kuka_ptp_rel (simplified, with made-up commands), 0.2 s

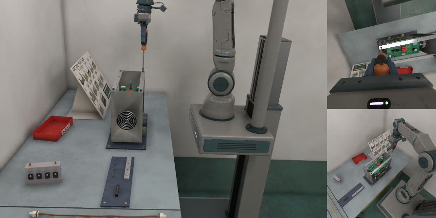R joints 14 1 -14 98 0 81 159, 410 -183 411, 0 0 -100, 12 99 0, 31. Torso joints 505. Base. Camera 388 1250 639, -6 -92 -38, -100 4 6

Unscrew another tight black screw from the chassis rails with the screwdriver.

PTP_REL {A1 0.10, A2 0.19, A3 -0.08, A4 0.31, A5 0.05, A6 -0.48, A7 -0.19}
GRIP(21.7)
